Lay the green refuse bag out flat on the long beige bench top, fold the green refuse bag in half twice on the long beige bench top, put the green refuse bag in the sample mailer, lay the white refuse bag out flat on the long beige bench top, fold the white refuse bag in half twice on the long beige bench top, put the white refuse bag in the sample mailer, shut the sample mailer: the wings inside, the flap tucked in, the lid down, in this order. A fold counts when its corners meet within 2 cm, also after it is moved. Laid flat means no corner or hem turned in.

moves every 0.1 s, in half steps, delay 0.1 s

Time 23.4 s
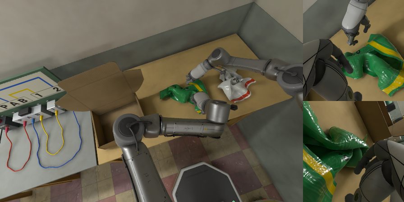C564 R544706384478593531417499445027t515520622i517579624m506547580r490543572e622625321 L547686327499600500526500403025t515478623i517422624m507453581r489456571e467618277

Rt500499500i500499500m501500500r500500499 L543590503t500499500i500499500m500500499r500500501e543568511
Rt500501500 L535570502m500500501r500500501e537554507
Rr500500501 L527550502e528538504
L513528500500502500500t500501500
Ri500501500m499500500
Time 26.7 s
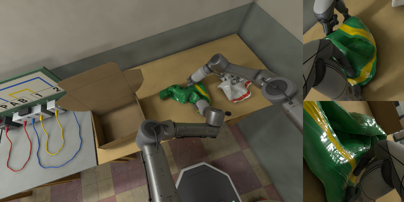C564 R547720387479593531416499445012t517533622i517574624m506547580r490543571e616641318 L555721333500600501524501403009t517467622i518431623m507453580r489456572e482642279

R511506499t501504500i501495500 L498502506t500496500i500503501
R511506499t500504500 L498502506t500496500i500503501
R509508499t500504500i500495500 L499502504t500497501i500503502
R507508498t500503501 Lt500497501i500503502
Rt500503501 L500502500t500496500i500503501
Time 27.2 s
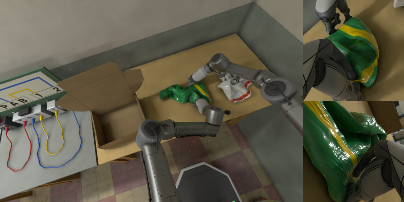C564 R549720388479593531416499446002t518540622i518570623m506547580r490543571e616642318 L555721335500600501524501403000t518461622i519439623m507453580r489456572e482642279

Rt501503501i501496501 Lt501495500i501504501
Rt501504500i501495500 Lt501495500i501504501
Lt501495500i500501501
Rt501504500i501495500 Lt501494498i501505498r500500499
R504508495t501504500 Lt502482491i503516490m500500497r500500497
Ri500495500 Lt504472484i506526482
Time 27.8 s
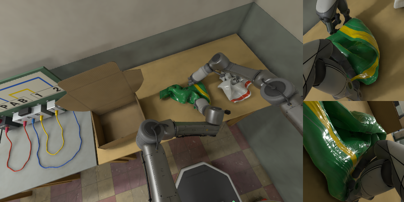C564 R549720388479593531416499446000t519545622i518567624m506547580r490543571e616642318 L555721335500600501524501403000t518458623i520442624m507453580r489456571e482642279

Rt500504500i500495500 Lt504468482i506528479m500500496r500500497
Ri500495500 Lt504469483m500500497r500500497
Ri501495500 Lt504469483i506527480m500500497r500500497
Rt500499500i501494500 Lt504469483m500500497r500500497
Lt504469483m500500497r500499497
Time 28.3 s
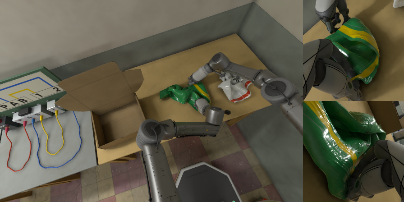C564 R549720388479593531416499446000t519548622i518564624m506547580r490543571e616642318 L555721335500600501524501403000t518457622i520443622m507453575r489456566e482642279

Ri501494500 Lt504469483i506527481m500500497r500499497
Lt504469483m500500497r500499497
Ri501494500 Lt504469483m500500497
Lt504469483m500499497r500499498
Ri500495500 Lt504469483
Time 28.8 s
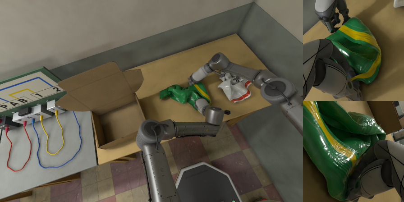C564 R549720388479593531416499446000t519546622i519560624m506547580r490543571e616642318 L555721335500600501524501403000t518458622i520443622m507453570r489455562e482642279

Ri500495499 Lt504469483r499498499
Lt504469483
R506506495i501495499 L498496499t504469483
R506496495 L498488499t504469483
R509484490500504500500 L499476496t504469483
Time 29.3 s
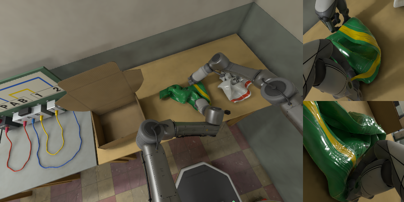C564 R549720388479593531416499446000t519546622i519558624m506547580r490543571e616642318 L555721335500600501524501403000t518458622i520443622m507452568r488453560e482642279

R513468479499510502500t500501500i500495499 L495464488502500501500t504469483e489474503
R519454466497516503500t501506498i501494497 L492456479502502501500t504469483
R527448452494524505500t502519491i503483489m500500497r500500497 L486452471502504501500t504469483
R532452445492528506500t504529483i506474480e587434497 L483454467502504501500t504469483
R534454444492530506500t502518491i503483489m500500496r500500497 L481456467504504499500t504469483
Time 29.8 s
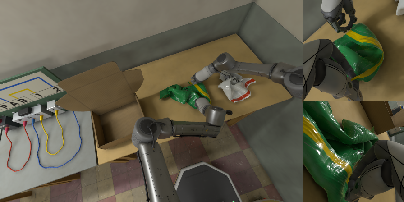C564 R553714384481593531411497454000t519545623i520556624m506547580r490543571e633627320 L554713333500600502523502403000t518457622i520443622m507452568r488453560e477636279

R534456444492530506500t503520489i504480486m500500497r500500497 L481458467504504499500t504469483
R534456444492530506500t503524487i505477483m500500497r500500497 L481458467502504501500t504469483e473470494
R531462449492526506500t505522488i505479484m500500497r500500497 L484462470501504503500t504469483
R523470459494520505500t504518491i504483488m500500497r500500497 L487470475t504469483
R514480475497514503500t503514493i503487491m500500497r500501497 L490480484502502501500t504469483
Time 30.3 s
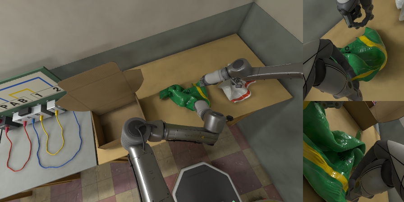C564 R563701368485594530402490483000t519546622i520555624m507547574r490544565e655612316 L549701324499600505519505402000t518457622i520443622m507452568r488453560e469629277

R504492487497506501500t501508496i502493495m500500497r500501497 L494492492t504469483
R499498496t500501499i501499499m500500497r500501497 Lt504469483
Rt500500499i501500499m500500497 Lt504469483
Rt500500499m500501499r499501500 Lt504469483
Rm500501502r499501502 Lt504469483
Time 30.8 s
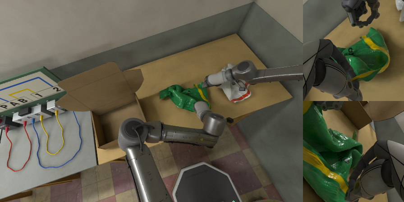C564 R565699365485595529401488489000t519545621i520557624m507547569r490545561e659610314 L547699322499600506518506402000t518457622i520443622m507452568r488453560e467628277

Rt500501500m500500504r500500503 Lt504469483
Rr500499503 L499498497t504469483
R497498497m500500502 Lt504469483
Lt504469483
R499498497m500500501r500500501 Lt504469483
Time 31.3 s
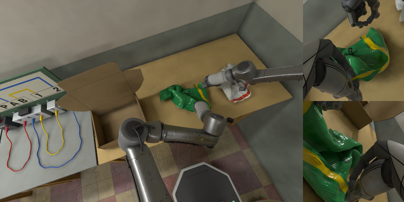C564 R565699365485595529401488489000t519544621i521558623m507547572r489545564e659610314 L548699322499600506518506402000t518457622i520443622m507452568r488453560e467628277

Lt504469483
Lt504469483
Lt504469483
Lt504469483
Ri500498499 Lt504469483
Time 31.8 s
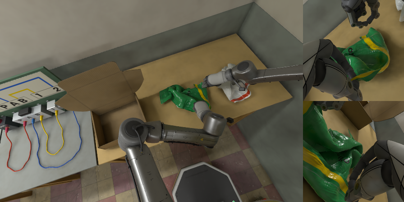C564 R565699365485595529401488489000t519544621i521558623m507547573r489545565e659610314 L548699322499600506518506402000t518457622i520443622m507452568r488453560e467628277

Rt501502499 Lt504469483
Rt500502500 Lt504469483
R495500503498502499500t500499500i499500500m500500501r500500501 Lt504469483
R489504507495502496500t498490501i498509501m500500504r500499503 Lt504469483
R483508516491504495500t497482501i498518501m500500502r500499505 Lt504469483
R478512523487504494500t497482500i497519500m500500502r500499505 Lt504469483
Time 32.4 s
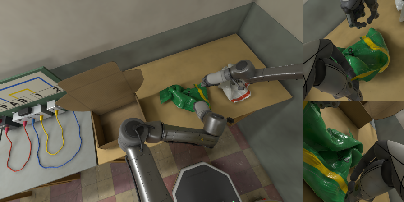C564 R564700366487596526401489490001t518538622i519563624m507547576r489544567e657609315 L548699322499600506518506402000t518457622i520443622m507452568r488453560e467628277

R477514528483506493500t498489500m500500502 Lt504469483
R477516528483506493500i499504500m500500504 Lt504469483
R475514528483506493500t500499500 Lt504469483
R475514528483506493500i500499500 Lt504469483
R475516528485506493500t500501500 Lt504469483
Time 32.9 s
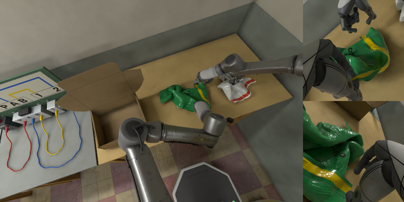C564 R559704373493599513400493496023t515524622i517578624m507547580r489543571e641610320 L548699322499600506518506402000t518457622i520443622m507452568r488453560e467628277

R475522526486506491500i500499500 Lt504469483
R479530521490506493500i500499500 Lt504469483
R485540514493504496500i500499500e456564499 Lt504469483
R494548506496502499500t500501500i500499500 Lt504469483
R500548500498502499500i500499500 Lt504469483
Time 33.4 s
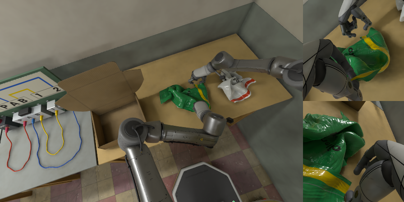C564 R553714380499600500400499501021t515525622i517577624m507547580r489543571e625619322 L547699322499600506518506402000t518457622i520443622m507452568r488453560e468628277

R499538497 Lt504469483
R499526497 Lt504469483
R499514496 Lt504469483
Lt504469483
R503504497t500503500i500496500 Lt504469483
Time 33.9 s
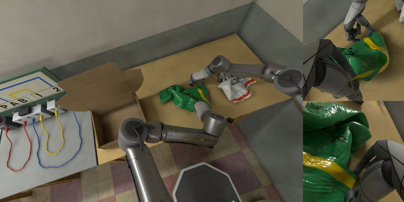C564 R553721380499600500400499502020t516526622i517576623m507547580r489543571e622628321 L548699322499600506518506402000t518457622i520443622m507452568r488453560e468628277

R506504495t501504500 Lt504469483
R508504496t501504500i501495500 Lt504469483
R508504496t501504501i501496501 Lt504469483
R509504497t500504501i500496501 Lt504469483
R510504495t500504501i500496501 Lt504469483
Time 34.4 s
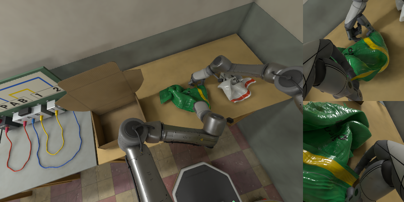C564 R554721380499600500400499502012t516531622i518571623m507547580r489543571e622628321 L547699322499600506518506402000t518457622i520443622m507452568r488453560e468628277

Rt500504500i500495500 Lt504469483
R508506496t501505500i501495500 Lt504469483
R509504497i501495500 Lt504469483
R510504495t500504500i500496500 Lt504469483
R508504494t500504501i500496501 Lt504469483
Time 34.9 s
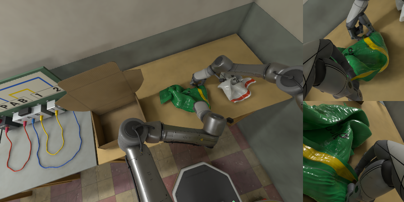C564 R555721380499600500400499502002t518538622i519565623m507547580r489543571e624628321 L547699322499600506518506402000t518457622i520443622m507452568r488453560e468628277

R508504496 Lt504469483
R508504496t501504500i501495500 Lt504469483
Rt501505500i501494500 Lt504469483
Rt501505500 Lt504469483
Rt501505500i500495500 Lt504469483
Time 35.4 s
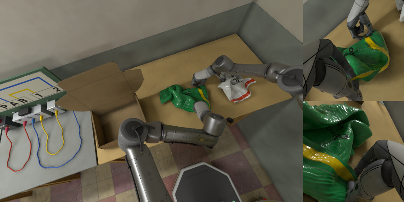C564 R556721380499600500400499502000t518543622i519562624m507547580r489543571e625627321 L547699322499600506518506402000t518457622i520443622m507452568r488453560e467628277

Rt501505500i500495500 Lt504469483
Rt501505500i501494500 Lt504469483
Rt501509496i502492496r500500499 Lt504469483
Rt503521489i504480488m500500497r500500497 Lt504469483
Rt504531481i506470478 Lt504469483
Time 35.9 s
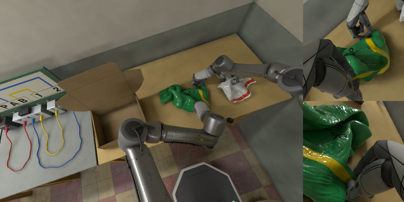C564 R556720380499600500400499502000t519546623i520561625m507547580r489543571e625627321 L547699322499600506518506402000t518457622i520443622m507452568r488453560e468628277

Rt505532481i507469478m500500497r500500497 Lt504469483
Rt505532481m500500497r500500497 Lt504469483
Rt504532481m500500497r500500497 Lt504469483
Rt504532481m500500497r500501497 Lt504469483
Rt504532482m500500497r500501497 Lt504469483
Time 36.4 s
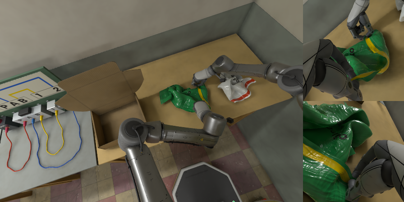C564 R556721380499600500400499502000t519546622i520559623m507547575r489543566e625627321 L548699322499600506518506402000t518457622i520443622m507452568r488453560e468628277

Rt504532482m500500497r500501497 Lt504469483
Rt504532482i506472480m500500497r500501497 Lt504469483
Rt504532482m500500497 Lt504469483
R504496495t504532482m500501497r500501498 Lt504469483
R504486493t504532482r500502499 L499496497t504469483
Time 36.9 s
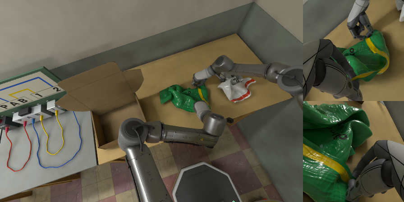C564 R556721380499600500400499502000t519546622i520559623m507548569r489545561e625627321 L547699322499600506518506402000t518457622i520443622m507452568r488453560e468628277

R509470486502506501500t504532482 L498494493t504469483
R515454473502510501500t504531482 L495490488t504469483
R528446456501516503500t504531482 L493488483502502501500t504469483
R535442442501522504500t504531482 L490488478502504501500t504469483
R539442435503526505500t504531482 L487490475502504501500t504469483
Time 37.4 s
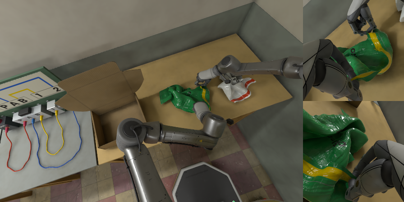C564 R561712373498600501401498512000t519547621i519559624m507548568r489547560e635616321 L546697320499600507517507402000t518457622i520443622m507452568r488453560e466627276

R540442433503526505500t504531482 L487488475t504469483
R540446433501526504500t504531482 L487488475503502499500t504469483
R539448435499526504500t504530482 L486488477503502499500t504469483
R532456445499522502500t504530482i507470478 L488492479502502501500t504469483e485488493
R524466457501516503500t504530483 L492494485t504469483e492488498
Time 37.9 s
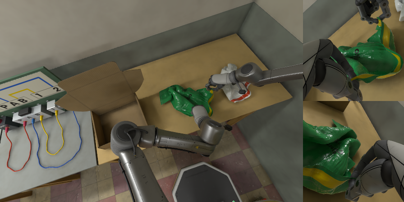C564 R572697357495600505407493535000t519549621i519558623m507548568r489547560e658598313 L543694314500600509515509402000t518457622i520443622m507452568r488453560e461627273

R514482475t504529483 L494496492t504469483e494494498
R505494491498502499500t504529483 L497498495500502500500t504469483e499504497
Rt504529483 Lt504469483
Rt504529483 Lt504469483
Rt504529483 Lt504469483
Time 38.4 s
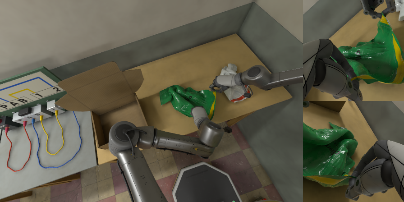C564 R574694353494600505409493540000t520549621i519559624m507548568r489547560e663593310 L542694313499600509514509401000t518457622i520443622m507452568r488453560e460625273

Rt504528483 Lt504469483
Rt504528482 Lt504469483
Rt504529483 Lt504469483
Rt504529483 L499498497t504469482
Rt504529483 Lt504469482
Rt504528482 Lt504469483
Rt504528482 Lt504469483
R503496490500502500500t504529483 L495496494t504469483
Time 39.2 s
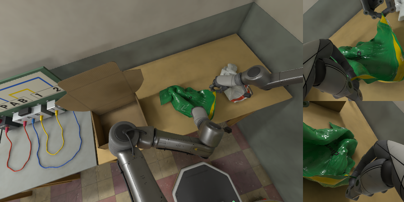C564 R574694353494600505409493540000t520549621i519559624m507548568r489547560e663593310 L543694313499600509514509401000t518457622i520443622m507452568r488453560e460625273

R513490477494508498500t504529483 L489490488495502496500t504469483
R524480462489516496500t504529483 L483482482490506493500t504469483
R536472446485524495500t504528483 L474474475486508491500t504469482
R545468436481528494500t504528482 L470470470485510489500t504469482
R548466433479530494500t504528482 L468468467483510488500t504469483
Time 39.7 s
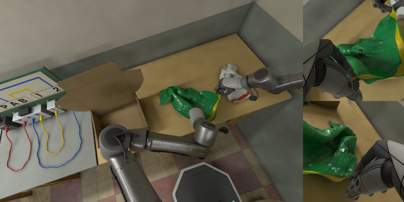C564 R581690344496600497415499553000t520549621i519559624m507548568r489547560e665585306 L539690309504600501510501400000t518457622i520443622m507452568r488453560e454622269

R548468433479530493500t504528483e522446463 L468468469481510488500t504469483e448456457
R550468432480532492500t504528483e541466456 L468468469481510488500t504469482e451452456
R553468431478530491500t504528483e546474452 L470466470481510488500t504469482
R548462433480528492500t504528483e545474449 L472460470483510488500t504469482
R541450442481524492500t504528483e537470449 L475450471484508491500t504469483
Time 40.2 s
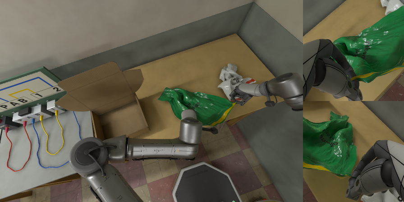C564 R594681326498598478433515573000t520549621i519559624m507548568r489547560e675573294 L531682300515597483500483401000t519457622i520443623m507452568r488453560e440611257

R529432454483516493500t504528483e529460446 L485430474486504491500t504469483
R517414465485510495500t504528483e525464447 L494412477487502494500t504470483i507528479
R508400473487504496500t504528483e528478450 L500400479487500494500t504470483
R505392478487502496500t504528483e532496458 L503394482489498495500t504470483
R505390478487500496500t504528483e529508467 L505392483489498496500t504470483
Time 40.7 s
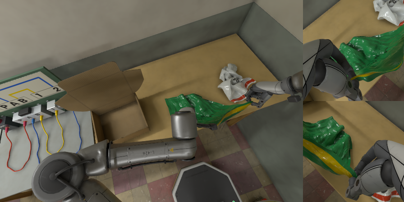C564 R600663316498594467443526578000t520550621i519559624m507548568r489547560e687567278 L528663294521594473495473404000t519456622i519442623m507452568r488453560e435593247

R504390480489500496500t504528483e523506474 L505390483489498496500t504470483
R504390480488500498500t504528483 L506392481489498496500t504471484
R502388480488500498500t504528483 L504392480489498495500t504472485
R502386480488500498500t504528483 L502390480489498495500t504472485
R501394482489502496500t504528483 L501398482490500497500t504472485
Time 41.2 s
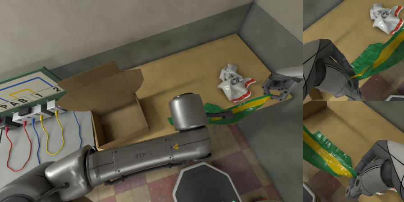C564 R602635311499590457444535575000t520550621i519559624m507548568r489547560e694568269 L530635289526590465496465407000t519454621i519442624m507452568r488453560e437574239

R503416484489502496500t504528483 L503420484490500497500t504472485
R502452488490500497500t504528483 L504454489492500498500t504472485
R500508494494500500500t504528483e492492504 L502510492494500498500t503472485
R499556497t504528483 L499560497t503472485
R497588501498500499500t504528483 L498592499t503472484e490538520
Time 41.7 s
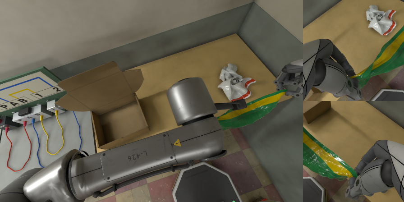C564 R603622307499587450445542573000t520550621i519559624m507548568r489547560e693565267 L531621285529586459495458409000t519454621i519442624m507452568r488453560e438568236

R499602502t504528483 L498604499t503472484e491544522
R500608500t504528483 L498608499t503472485e490552526
R501606498t504528483 L499606497t503473485
R499604497t504528483 L501604498t503473485
R498598499t504528483 L499600497t503472485
